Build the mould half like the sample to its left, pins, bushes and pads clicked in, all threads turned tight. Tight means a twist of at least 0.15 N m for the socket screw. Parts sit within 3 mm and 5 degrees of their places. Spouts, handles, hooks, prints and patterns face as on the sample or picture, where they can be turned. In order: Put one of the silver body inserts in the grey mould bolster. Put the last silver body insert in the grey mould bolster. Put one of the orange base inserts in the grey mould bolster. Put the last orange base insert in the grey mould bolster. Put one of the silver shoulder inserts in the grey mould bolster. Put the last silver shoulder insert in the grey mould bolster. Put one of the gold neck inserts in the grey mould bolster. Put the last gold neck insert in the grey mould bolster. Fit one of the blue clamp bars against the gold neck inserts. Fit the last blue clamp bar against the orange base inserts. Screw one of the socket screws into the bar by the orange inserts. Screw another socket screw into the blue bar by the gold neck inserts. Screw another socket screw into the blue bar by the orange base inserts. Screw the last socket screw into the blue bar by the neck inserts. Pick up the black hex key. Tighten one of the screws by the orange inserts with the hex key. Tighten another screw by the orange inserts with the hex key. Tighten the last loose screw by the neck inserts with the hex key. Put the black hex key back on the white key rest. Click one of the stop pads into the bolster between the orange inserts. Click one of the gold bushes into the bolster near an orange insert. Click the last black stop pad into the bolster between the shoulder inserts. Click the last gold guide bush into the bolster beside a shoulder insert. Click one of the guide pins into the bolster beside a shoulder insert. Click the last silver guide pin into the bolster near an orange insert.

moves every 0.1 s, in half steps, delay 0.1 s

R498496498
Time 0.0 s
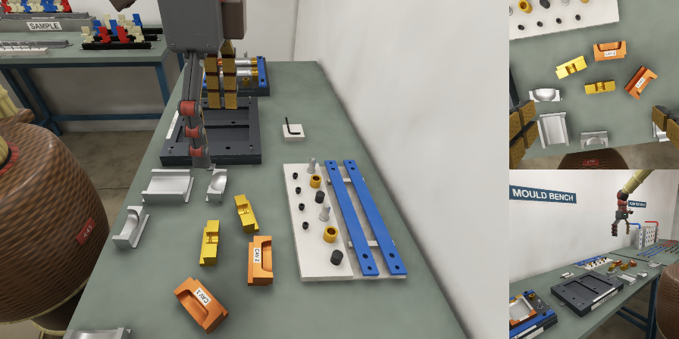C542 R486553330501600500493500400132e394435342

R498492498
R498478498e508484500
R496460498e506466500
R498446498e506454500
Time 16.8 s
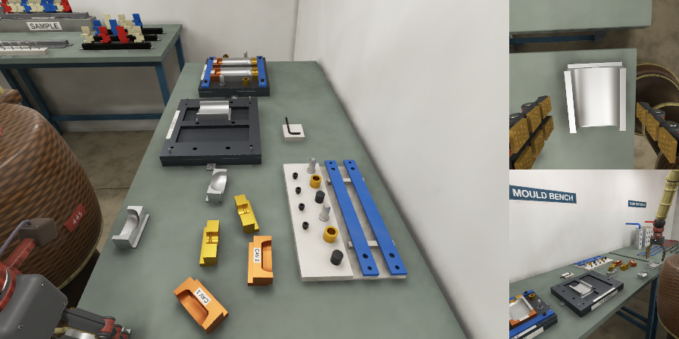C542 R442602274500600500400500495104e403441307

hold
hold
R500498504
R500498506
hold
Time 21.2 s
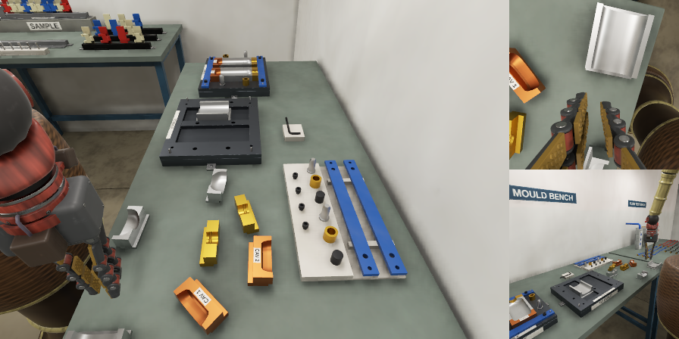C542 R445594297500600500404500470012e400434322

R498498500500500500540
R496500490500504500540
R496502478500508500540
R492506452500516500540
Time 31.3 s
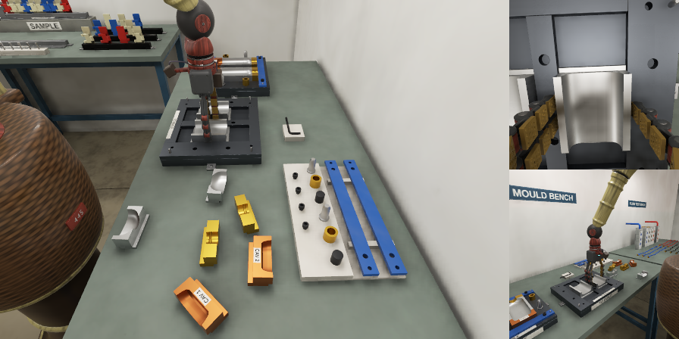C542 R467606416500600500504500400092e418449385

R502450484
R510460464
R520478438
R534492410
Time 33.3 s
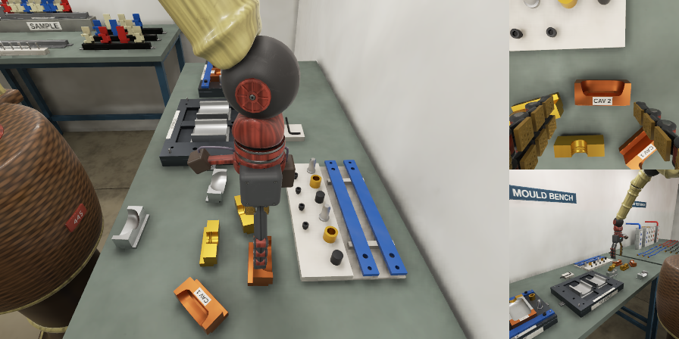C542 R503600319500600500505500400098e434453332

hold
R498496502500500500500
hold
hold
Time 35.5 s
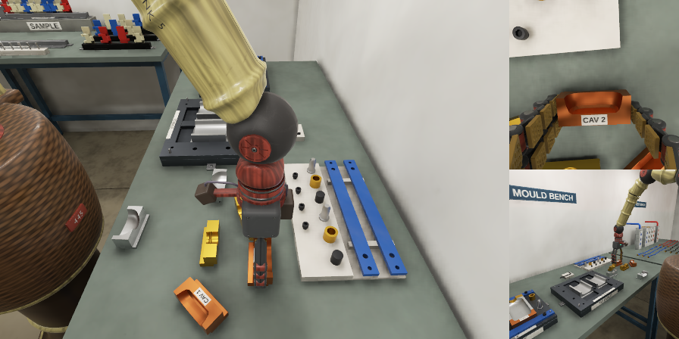C542 R503612318501600500500500400084e439460330

R498498500500500500490
R498498500500500500490
hold
hold
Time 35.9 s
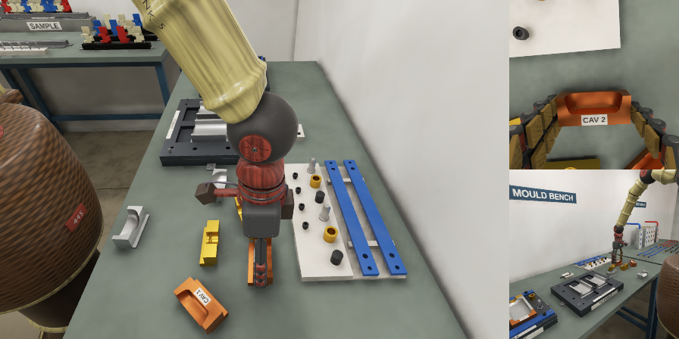C542 R503612318501600500500500400084e439460330

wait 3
R498486500
R498470500
R500442498
R496420502
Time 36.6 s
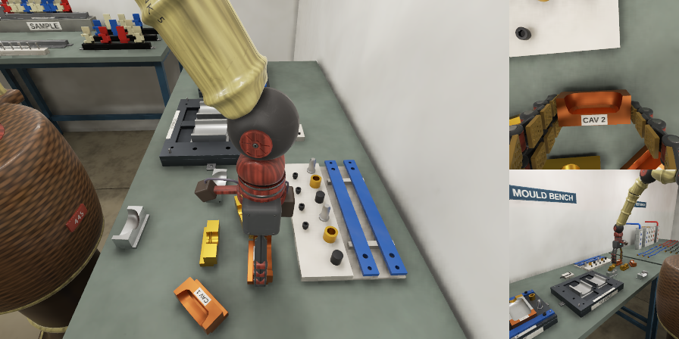C542 R503608318500600500500500400084e437457331

R490412516
R478426534
R464454562500498500500
R452478584
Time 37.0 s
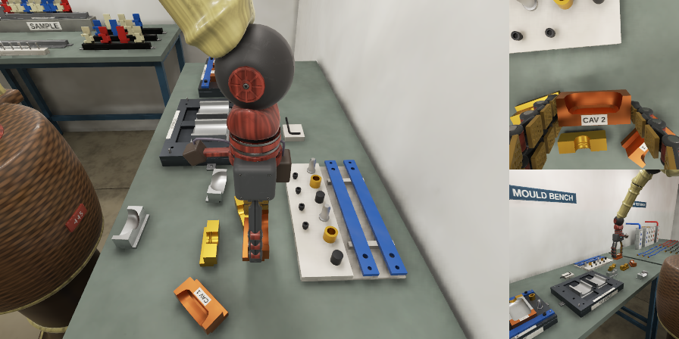C542 R499595324501600500501500400084e428447335

R440490604
R436492612
R432492616
R430492616502498502500
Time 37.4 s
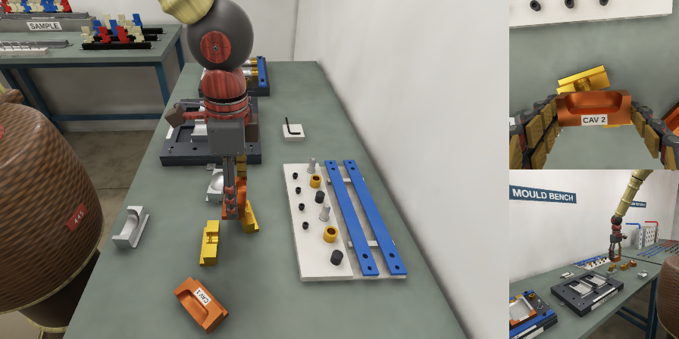C542 R487594347501600499501499400084e421442347

R432494616
R432494614502498500500
R432494614502498500500
R432492616
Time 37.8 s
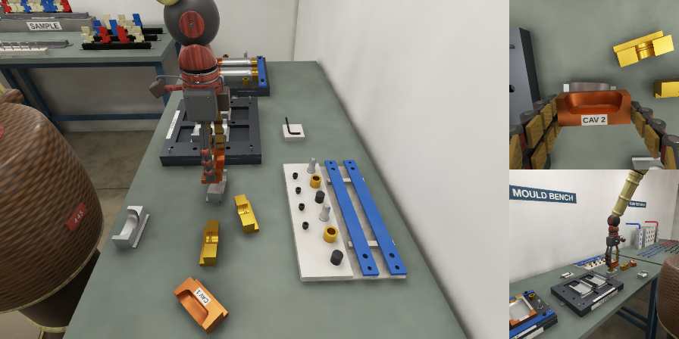C542 R473594371501600499502499400084e414439359

R432494616502498502500
R434494616
R434494614502498500500
R434494612502498500500
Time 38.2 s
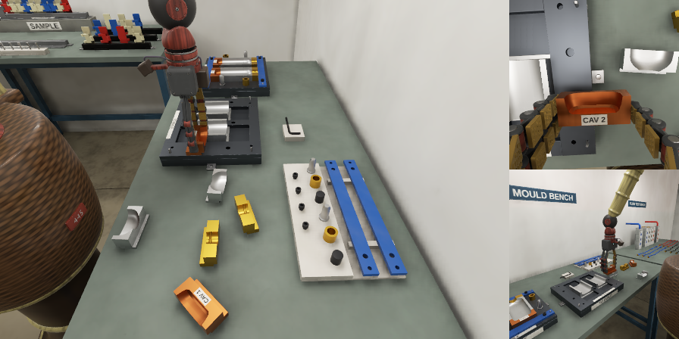C542 R460594396501600499503499400084e407437371

R438494600
R450496584
R466500558
R480504534
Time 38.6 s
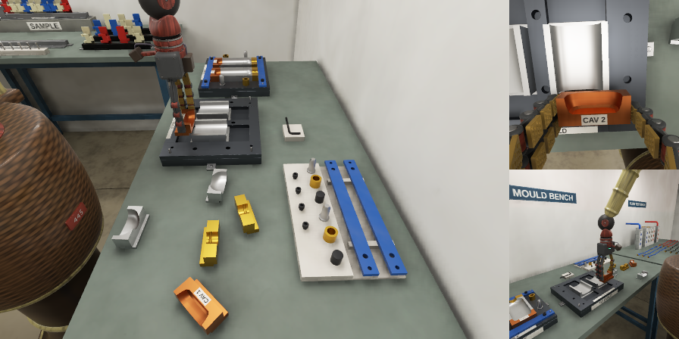C542 R450595414501600499504499400084e403438379

R490502514
hold
hold
hold
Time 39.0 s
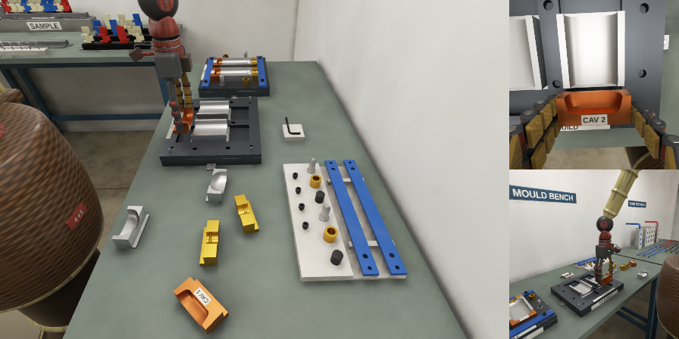C542 R449596416500600500504500400084e403439381

hold
R498496500
R498498500
R498506498
R498514498
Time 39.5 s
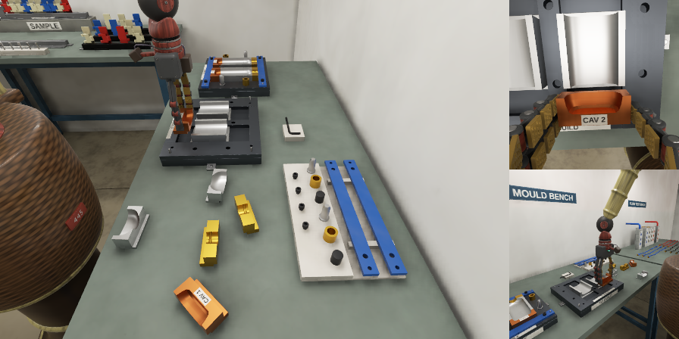C542 R449597416500600500504500400084e404439381

R496520498
R498518500
R498510498
R500502496
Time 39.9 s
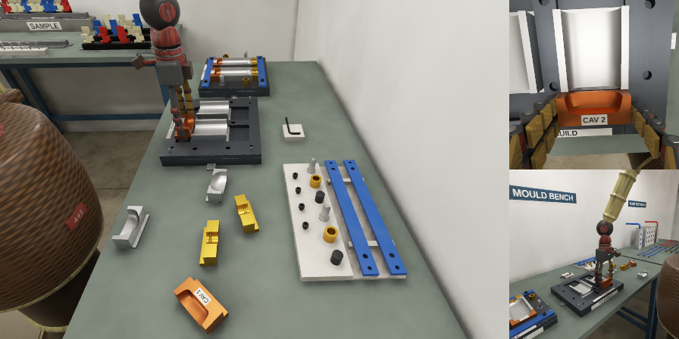C542 R449602416500600500504500400084e406442384

R500498494
R498502496
R498506498
R496510498
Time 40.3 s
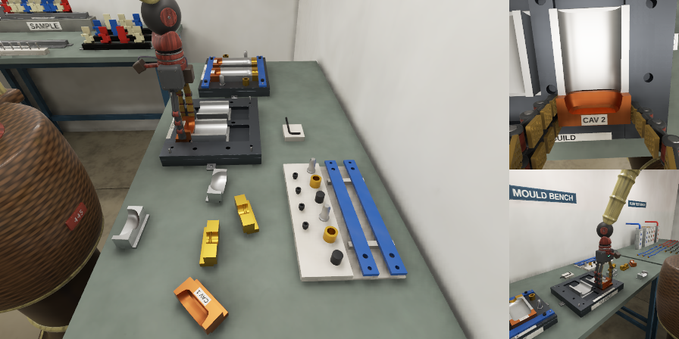C542 R449604415501600500504500400084e408444384

R498506498
R498500498
hold
R498496498
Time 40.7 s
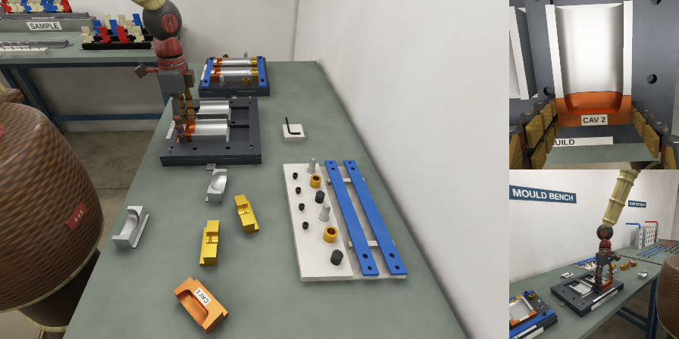C542 R449606415500600500504500400084e409445385

hold
hold
R498500498500498500510
R498500498500498500508
hold
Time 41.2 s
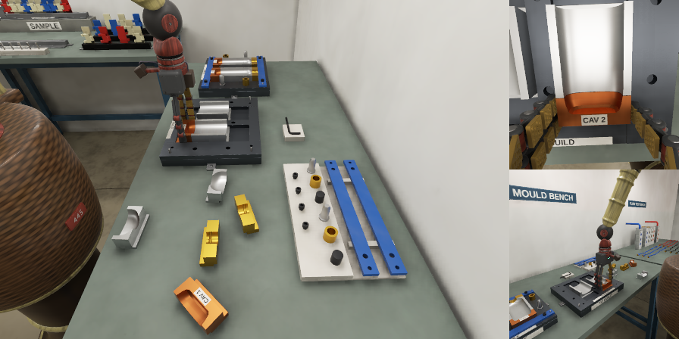C542 R449606415500600500505500400084e409445385

hold
hold
hold
R498496498
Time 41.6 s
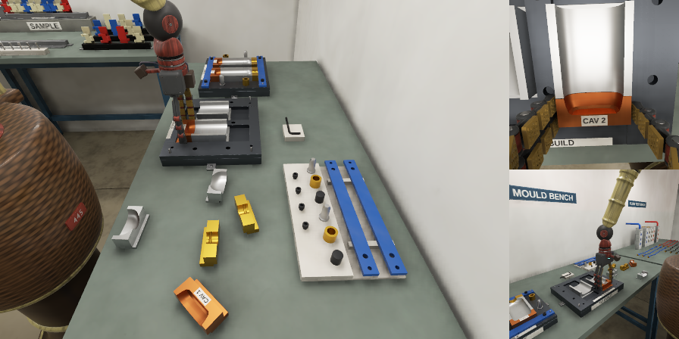C542 R449607415500600500505500400092e409445385

hold
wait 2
R498484500
R498470498500500500512
R500454492
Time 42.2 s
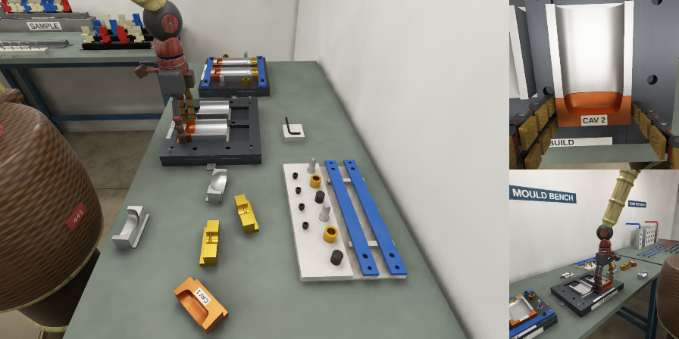C542 R449605416500600500505500400092e407443384

R500450480500498500500
R508462458500492500500
R516480430500488500500
R524494400500482500500
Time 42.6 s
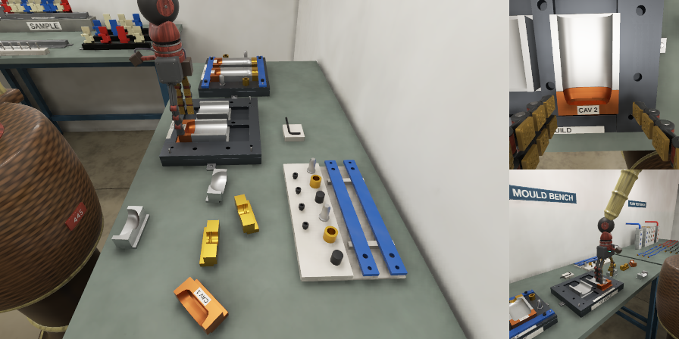C542 R450597410501600500509500400103e405438377

R530498380498476500500
R531498366498474500500
R531498364498474500500
R531496364498474498500
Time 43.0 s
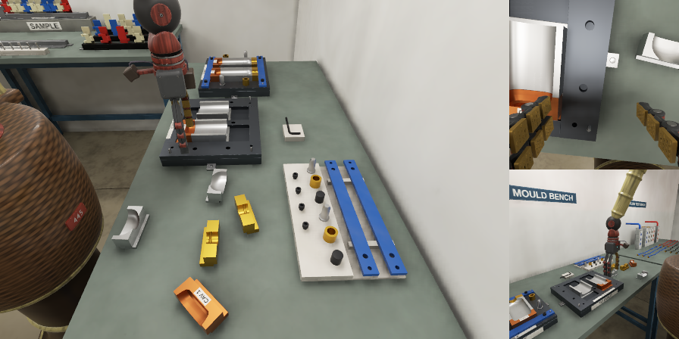C542 R457597386500600501525501403104e408437364

R531496364498474498500
R533498362498474498500
R533498362498474500500
R533498364496474500500
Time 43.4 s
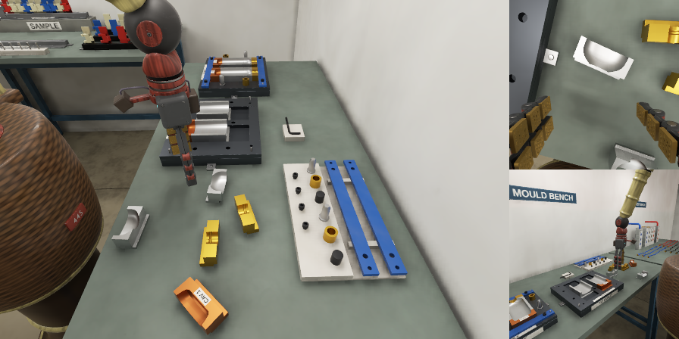C542 R463597358500600502542501409104e411437350

R535498364496474498500
R533498364496474498500
R533498362498474498500
R533498362498474500500
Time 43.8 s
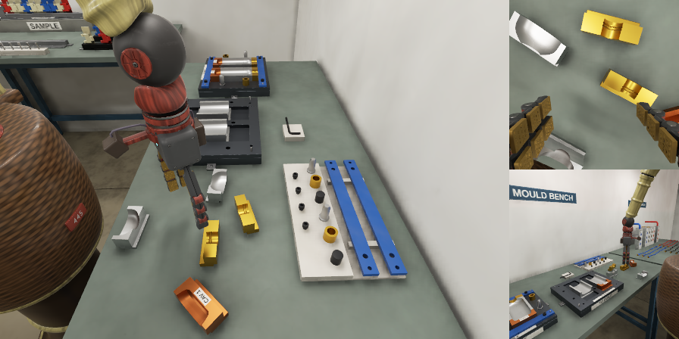C542 R471597330500600501558501419104e415440336

R533498366496474500500
R530506384496478498500
R524516408496482498500
R514522440498488500500
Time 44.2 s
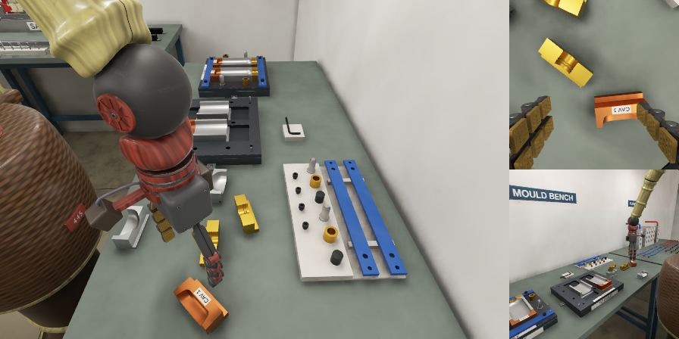C542 R477598305500600501571501430104e419444323

R508520468498494500500
R502512488
R500502498
hold
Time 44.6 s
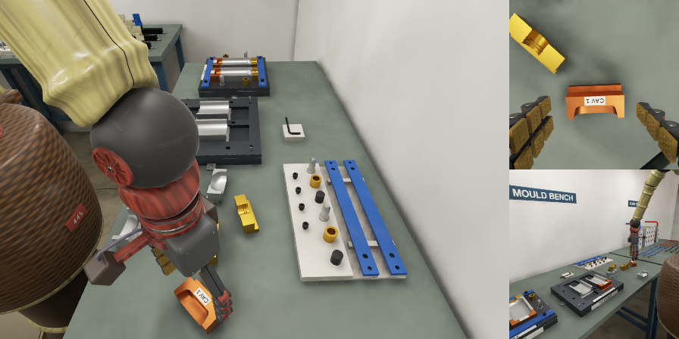C542 R478602298500600501574501433104e422447320

hold
hold
hold
hold
R498502500
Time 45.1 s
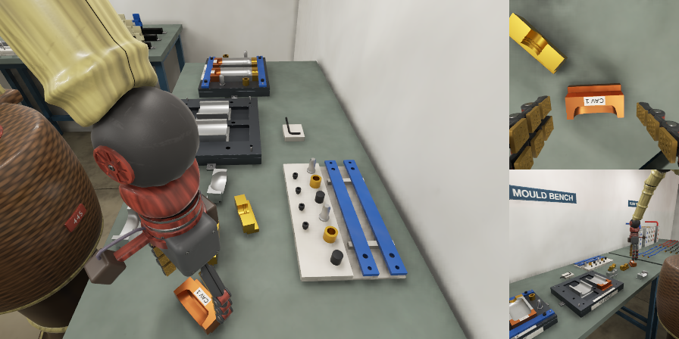C542 R479602298500600501574500433104e422447321

R498510500
R498524498500498500500
R498534498500498500460
R496538498500498500460
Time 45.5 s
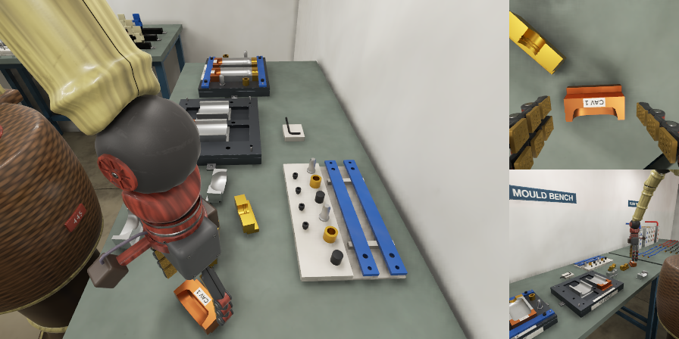C542 R479604298500600500574500433104e423449320

R498534500498500498460
R498522500
R496512502
R498502500500500500460
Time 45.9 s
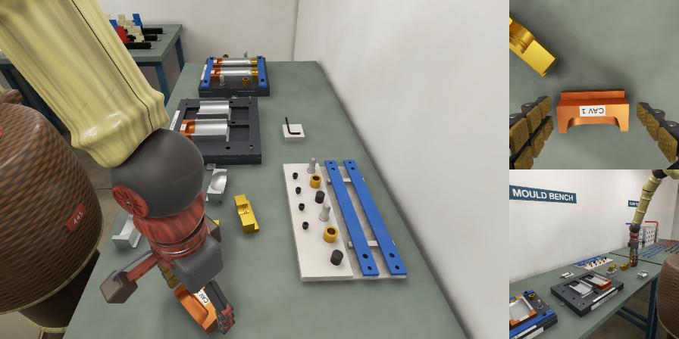C542 R479612298500600500575500433103e427453319

R498498502500500500460
R498496500500500500460
R500496500500500500490
R498496500500500500490
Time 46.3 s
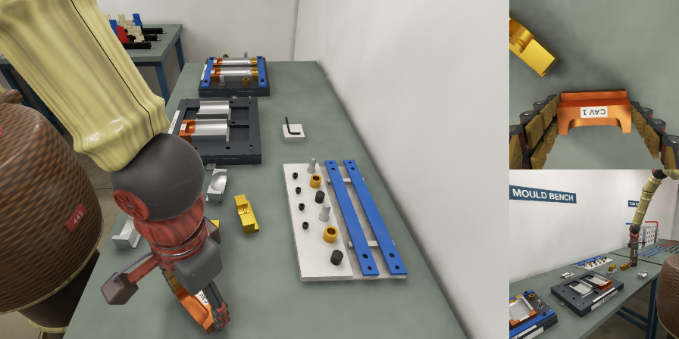C542 R478613298500600500575500434084e427454318

R498496500500500500490
hold
hold
hold
hold
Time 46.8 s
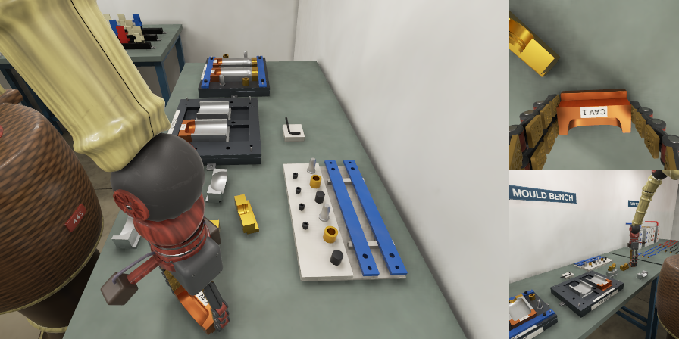C542 R478613298500600500575500433084e427454318

R498484502
R498466502
R500436502
R498418506500496498500
R492414524500488498500
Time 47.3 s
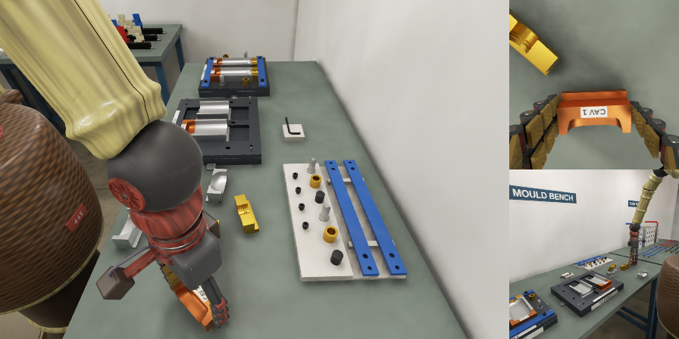C542 R478608298500600500575500434084e424450320

R486430548500478500500
R482456582500464500500
R476482610500450502500
R471494628500442502500
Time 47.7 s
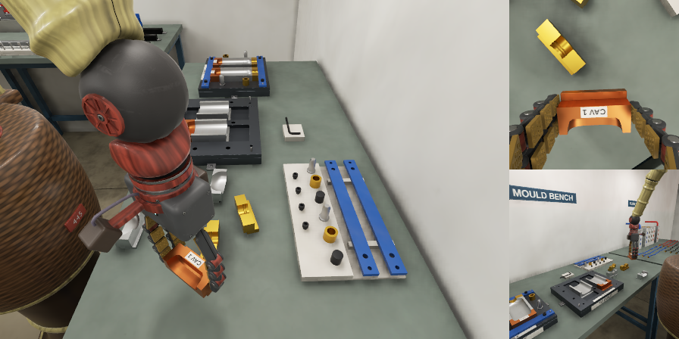C542 R476594307501600500584499446084e416441327

R471494636502438500500
R469492638502436500500
R467494638502436500500
R467494638502436500500
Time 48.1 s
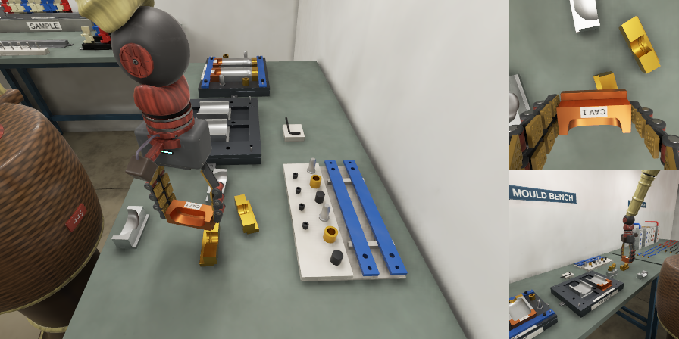C542 R471594334501600499599499485084e413438341

R467494636502436500500
R469494636502436500500
R469494636502436500500
R469494636502436502500
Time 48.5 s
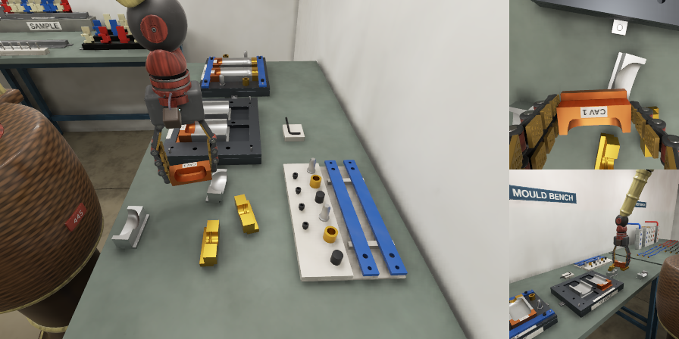C542 R464594366501600499594500535084e408436358

R469494636502436502500
R471494638504436500500
R469494638504434500500
R467494636504434500500
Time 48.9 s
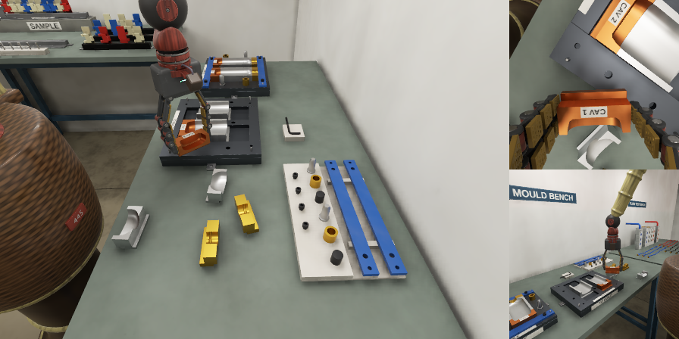C542 R458594394501600499569500573084e406437372

R469492636502436502500
R471492638502436500500
R471492636502438500500
R472494624504442500500
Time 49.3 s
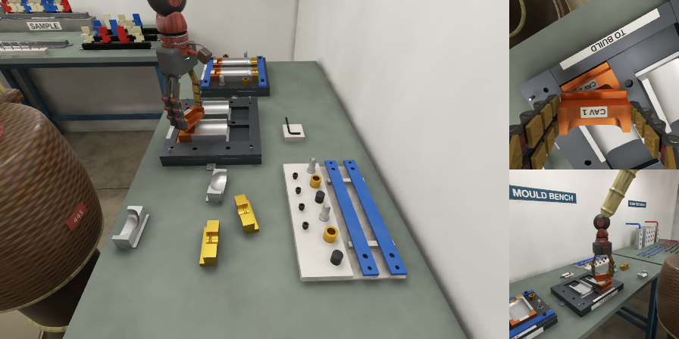C542 R452594422501600499529501596084e403440386

R476494608504450502500
R482500576502464500500
R488504546502478500500
R494502520502490500500
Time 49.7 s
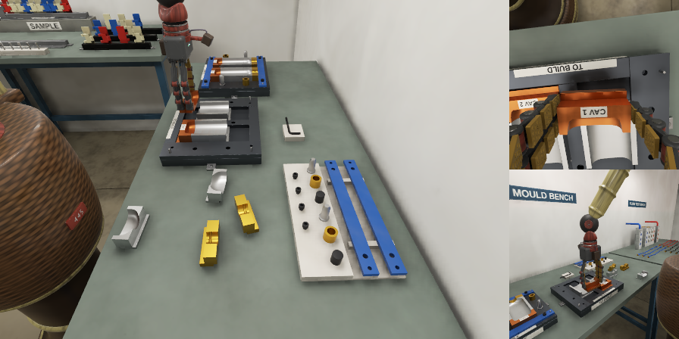C542 R448595442501600499498501600084e402444395

R498496506502496500500
hold
hold
R498494498
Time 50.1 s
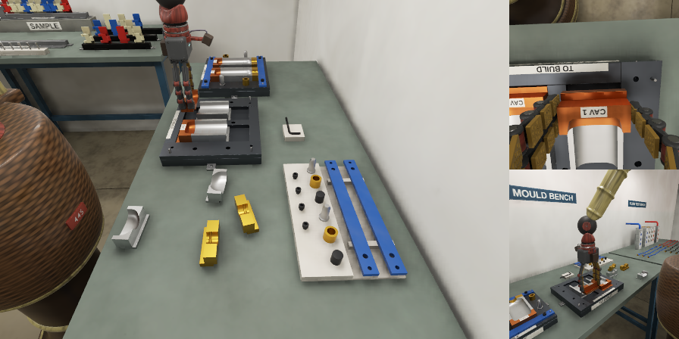C542 R447596444501600500495500600084e403444395

R498498496
R496506496
R496514496
R496520496
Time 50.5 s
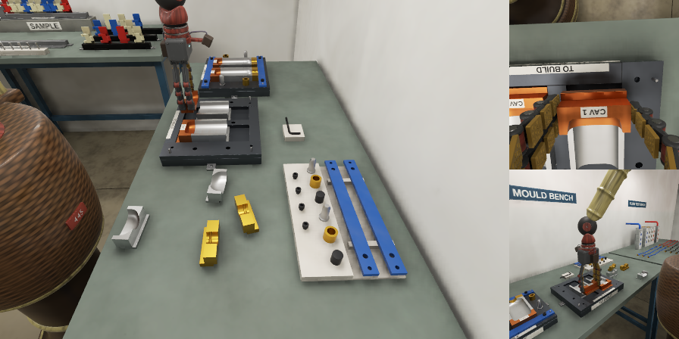C542 R447598444500600500495500600084e404446396

R498520498
R500512498
R500500500
R500496500
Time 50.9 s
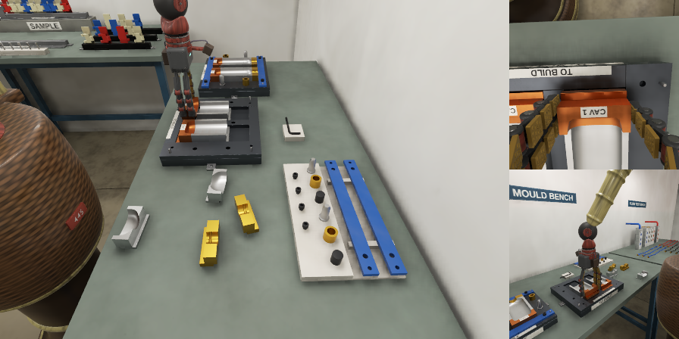C542 R447603444500600500495500600084e405448398

R498500500
R498506500
R498510500
R498506498
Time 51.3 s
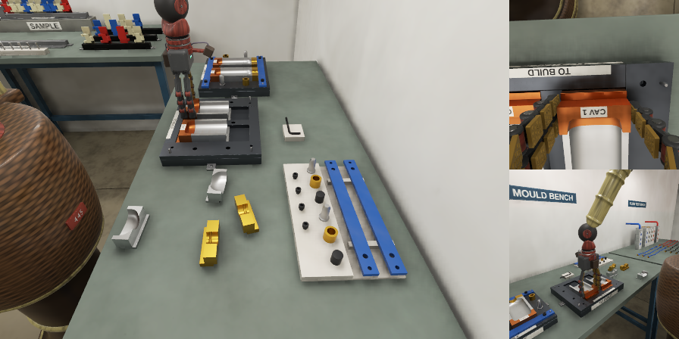C542 R447605444501600500495500600084e406450399

R498502496
hold
hold
hold
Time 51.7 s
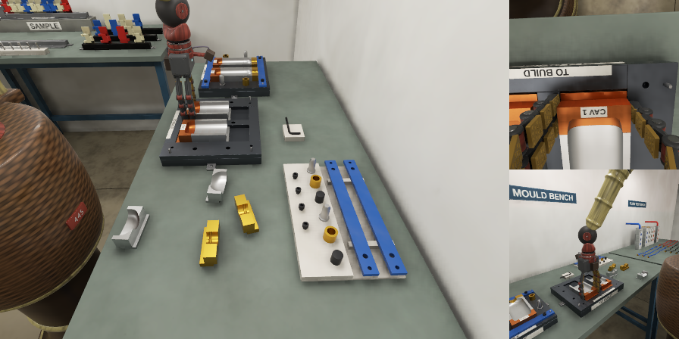C542 R448606444501600500495500600084e407450399

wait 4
R498496498500500500510
R498496498500500500508
hold
hold
hold
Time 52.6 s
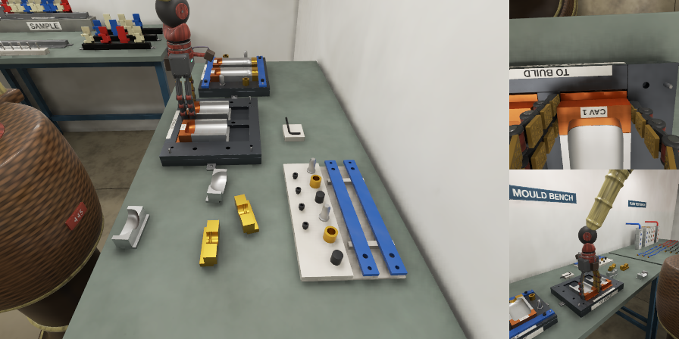C542 R448606444501600500495500600084e407451399

hold
hold
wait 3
R498484496
R498468496500502498512
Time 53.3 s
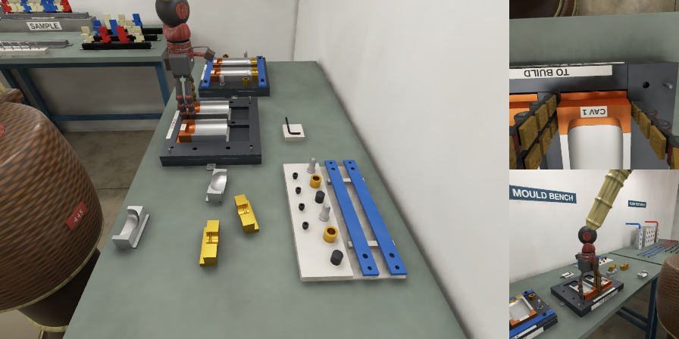C542 R448606444500600500495500600092e407450399

R496454492500506498500
R494450482500514500500
R494462462502532500500
R492480436500554500500
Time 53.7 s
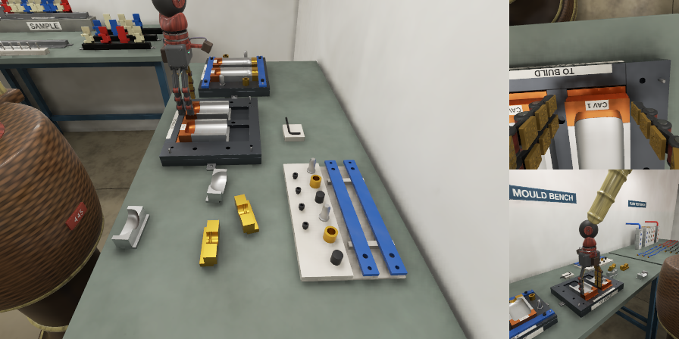C542 R447598442501600500502500600092e403444394

R490494406500578500500
R490496388500594500500
R486498376500602500500
R486496374500606500500
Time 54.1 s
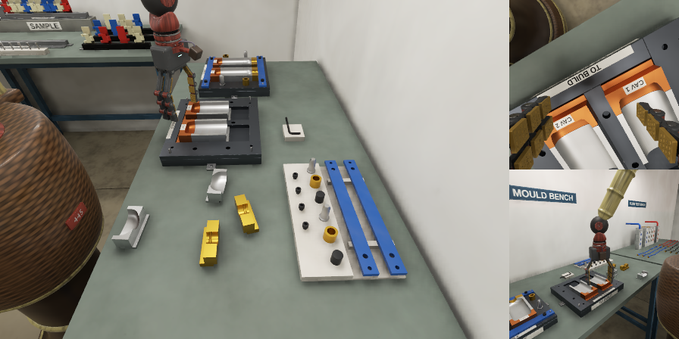C542 R445597422501600501556499583104e401439382

R486496376500606500500
R486498376498606500500
R486498376498606502500
R486498376498606502500
